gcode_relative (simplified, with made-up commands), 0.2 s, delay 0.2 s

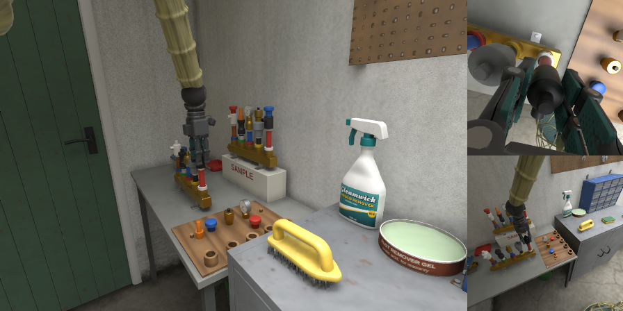R 789 -187 200, 1 -1 -100, -68 -73 0, 34. Camera 15 -543 449, 92 27 -28, 27 -96 -4

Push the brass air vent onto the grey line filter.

G91 G1 X0.0 Y0.1 Z4.9 A0.0 B0.0 C0.0 S42.9
